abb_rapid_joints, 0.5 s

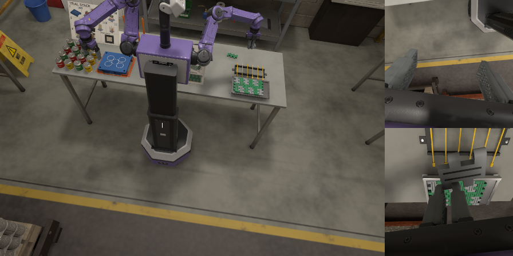R joints 125 2 -64 84 63 -88 128, 399 -590 261, -21 -5 -98, 20 -98 0, 13. L joints 148 -8 -123 136 48 -84 53, -7 472 356, 0 0 -100, -29 -96 0, 94. Torso joints 830. Base. Camera -1134 -247 1525, 51 0 -86, 13 -99 7
T_ROB_R: MoveAbsJ [124.9,1.7,-64.2,83.7,63.0,-88.2,127.6], vmax, fine, tool0;
T_ROB_R: g_MoveTo 13.1;
T_ROB_L: MoveAbsJ [148.3,-8.2,-122.9,135.8,47.5,-83.5,53.2], vmax, fine, tool0;
T_ROB_L: g_MoveTo 94.0;
Set_torso [829.6];
Set_base [0.0,0.0,0.0];

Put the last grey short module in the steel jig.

T_ROB_R: MoveAbsJ [124.3,6.1,-65.0,87.1,59.7,-77.6,104.3], vmax, fine, tool0;
T_ROB_R: g_MoveTo 0.1;
Set_base [0.1,0.0,0.0];
